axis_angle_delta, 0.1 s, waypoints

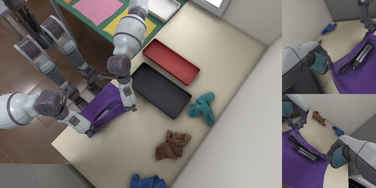R 466 -196 81, 0 0 -100, 100 0 0, 0, tips 22 54 150, 30 67 153, 6 67 153. L 542 26 58, 0 -1 -100, -90 44 -1, 0, tips 22 -53 150, 30 -71 154, 6 -68 152. Base. Camera 784 -165 1047, -22 27 -94, 78 63 0

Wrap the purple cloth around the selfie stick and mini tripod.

right position: 0.0 0.1 0.0; rotation: 0.17 -0.47 0.87 0.9; thumb: 0.2 1.3 -0.5; index: -0.1 -1.0 -0.3; middle: 0.0 -0.4 -0.2
left position: -1.4 0.2 1.3; rotation: 0.08 -0.01 1.00 2.5; thumb: 0.2 -1.3 -0.5; index: -0.1 1.1 -0.4; middle: 0.0 0.2 -0.1
base: 0.0 0.0 0.0
